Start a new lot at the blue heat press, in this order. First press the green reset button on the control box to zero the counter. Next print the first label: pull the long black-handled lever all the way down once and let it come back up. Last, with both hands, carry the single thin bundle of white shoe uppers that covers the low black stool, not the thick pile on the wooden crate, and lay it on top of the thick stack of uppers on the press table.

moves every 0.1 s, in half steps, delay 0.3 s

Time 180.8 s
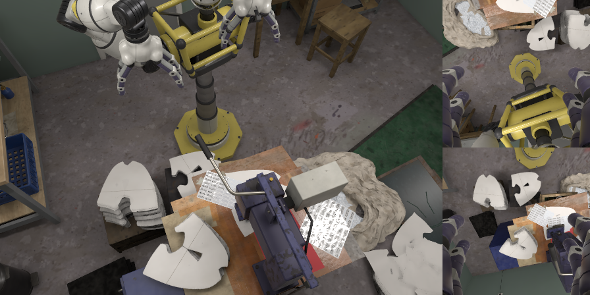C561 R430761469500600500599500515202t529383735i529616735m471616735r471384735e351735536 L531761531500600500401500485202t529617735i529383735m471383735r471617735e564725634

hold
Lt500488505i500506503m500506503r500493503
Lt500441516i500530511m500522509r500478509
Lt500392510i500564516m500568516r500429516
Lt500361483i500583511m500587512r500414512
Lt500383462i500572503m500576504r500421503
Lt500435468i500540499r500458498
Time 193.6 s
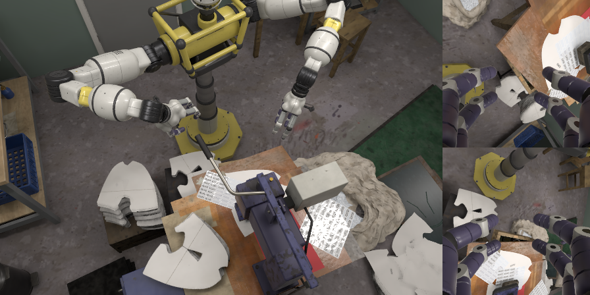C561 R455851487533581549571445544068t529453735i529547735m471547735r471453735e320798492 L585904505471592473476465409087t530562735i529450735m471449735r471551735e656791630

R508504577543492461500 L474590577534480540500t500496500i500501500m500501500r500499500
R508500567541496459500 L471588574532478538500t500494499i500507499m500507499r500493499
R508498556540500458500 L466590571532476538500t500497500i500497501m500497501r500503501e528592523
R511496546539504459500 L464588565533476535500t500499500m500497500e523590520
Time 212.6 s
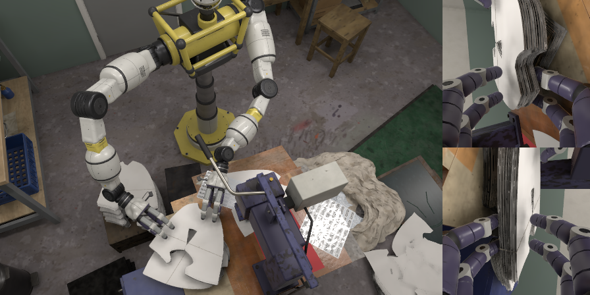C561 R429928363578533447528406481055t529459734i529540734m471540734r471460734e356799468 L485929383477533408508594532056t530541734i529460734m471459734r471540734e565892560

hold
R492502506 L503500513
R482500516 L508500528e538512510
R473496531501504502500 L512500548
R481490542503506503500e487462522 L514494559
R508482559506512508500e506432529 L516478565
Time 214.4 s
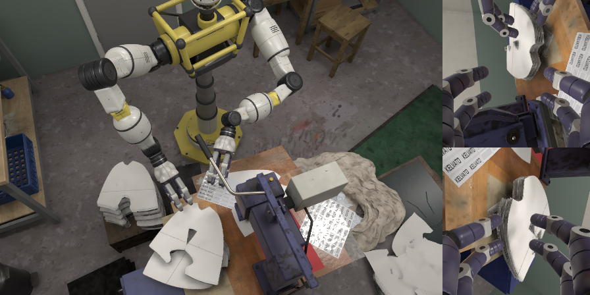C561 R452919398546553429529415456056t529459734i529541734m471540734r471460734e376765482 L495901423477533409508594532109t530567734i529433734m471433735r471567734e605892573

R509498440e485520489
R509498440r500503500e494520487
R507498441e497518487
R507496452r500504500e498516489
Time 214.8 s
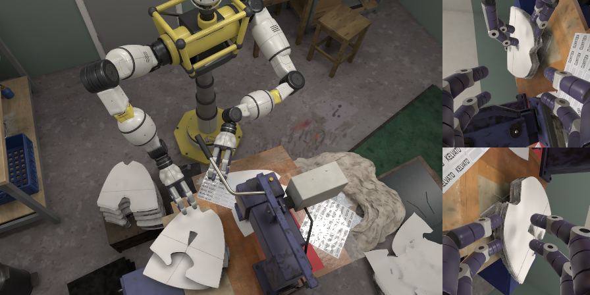C561 R456919392544555429529416453056t529459734i529541734m471540734r471457734e376767480 L496898425477534409508594533109t530567734i529433734m471433735r471567734e607891573

R505500466r500504500e499512490
R501500483r500504500e500508494
Re497504497
hold
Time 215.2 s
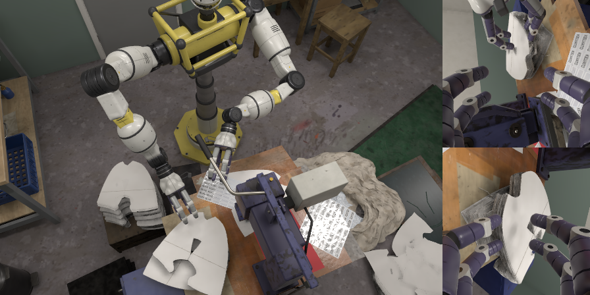C561 R458919380544555429529416453056t529459734i529541734m471540734r471458735e376770478 L496899425477534409508594533109t530567734i529433734m471433735r471567734e607891573

R500498497
hold
R494494508
R484484524r500503499
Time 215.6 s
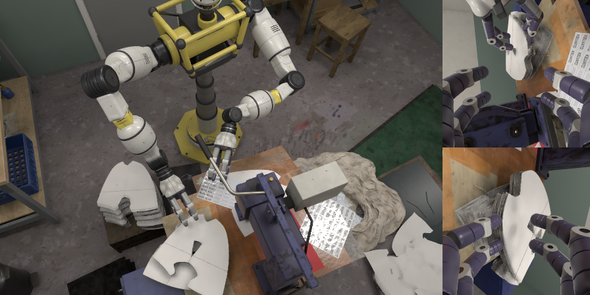C561 R458919378544555429529416454056t529459734i529541734m471540734r471459735e375771477 L496898425477534409508594533109t530567734i529433734m471433735r471568734e607891573

R469470550r500500499
R458458570t500496500i500504500m500504500r500495500
R451450578t500484500i500515500m500516500r500482500
R453446577t500474500i500526500m500527500r500472500
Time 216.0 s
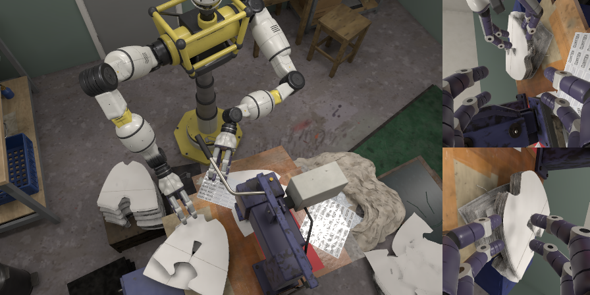C561 R456917382544554429529416454056t529459734i529541734m471540734r471462734e374770479 L496899425477534409508594533109t530567734i529433734m471433735r471568734e607891574

R454444576t500479500r500477500e448444578
R453442574m500513500e451446584
R461454559e463458571
R472468545e473470555
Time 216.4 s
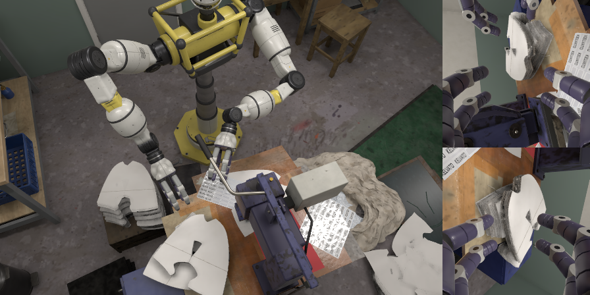C561 R446905398545554429529416454096t529438734i529560735m471560734r471440735e364759491 L496899425477534409508594533109t530567734i529433734m471433735r471568734e607891574

R485484523e486484530
Re498492510
hold
hold
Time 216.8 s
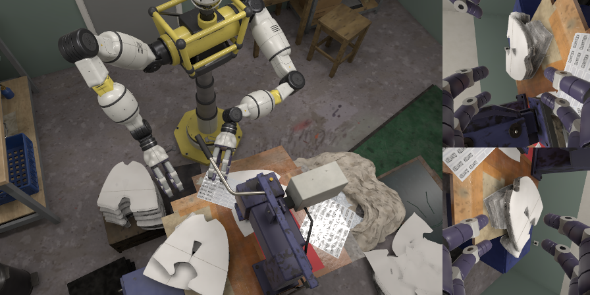C561 R439897409545554429529416454109t529433734i529567734m471567734r471433734e355750506 L496899425477534409508594533109t530567734i529433734m471433735r471568734e607891573

hold
hold
hold
hold
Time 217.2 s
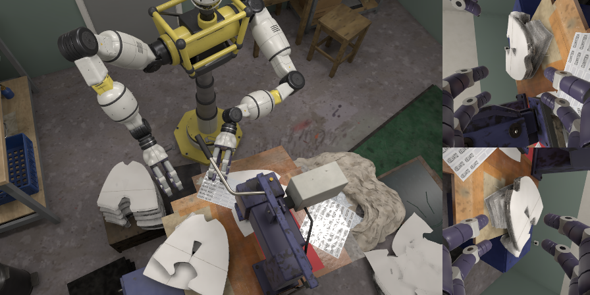C561 R438896410545554429529416454109t529433734i529567734m471567734r471433734e355749507 L496899425477534409508594533109t530567734i529433734m471433735r471568734e607891574

hold
hold
hold
hold
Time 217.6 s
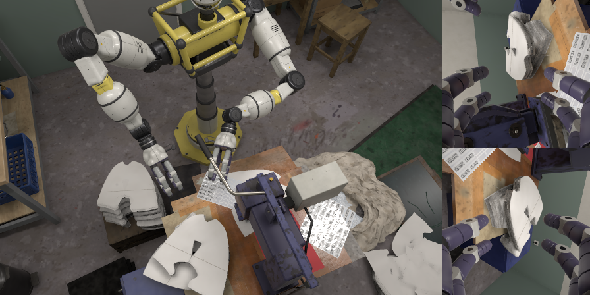C561 R438896410545554429529416454109t529433734i529567734m471567734r471433734e355749508 L496898425477534409508594533109t530567734i529433734m471433735r471568734e607891573

hold
hold
hold
